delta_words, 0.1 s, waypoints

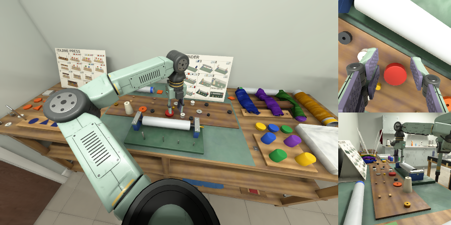R 32 411 437, 1 100 0, -93 0 -37, 44. Base. Head 2 45. Camera 530, 0 71 71, 100 0 0

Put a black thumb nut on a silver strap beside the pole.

R left 98 down 9 away 63 ccw 27 B500500500 E498500
